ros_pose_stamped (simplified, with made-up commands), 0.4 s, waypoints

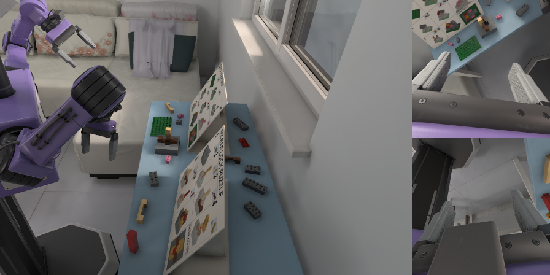R 262 -82 156, -24 -24 -94, 70 -71 0, 94. L 306 205 401, 57 -37 -73, -81 -40 -43, 94. Base. Camera 182 -908 822, 42 68 -60, 87 -49 7
right_pose: {position: {x: 0.2623, y: -0.0823, z: 0.1556}, orientation: {x: 0.911, y: 0.374, z: -0.162, w: 0.066}}
right_gripper: {position: 0.0940}
left_pose: {position: {x: 0.3062, y: 0.2053, z: 0.4005}, orientation: {x: -0.752, y: 0.547, z: -0.367, w: 0.018}}
left_gripper: {position: 0.0940}
base: {forward: 0.0000, left: 0.0000, turn_left: 0.000}

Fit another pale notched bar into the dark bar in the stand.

right_pose: {position: {x: 0.2652, y: -0.0821, z: 0.1547}, orientation: {x: 0.910, y: 0.374, z: -0.164, w: 0.066}}
left_pose: {position: {x: 0.3099, y: 0.2055, z: 0.3994}, orientation: {x: -0.753, y: 0.547, z: -0.366, w: 0.017}}
base: {forward: -0.0025, left: 0.0000, turn_left: -0.032}
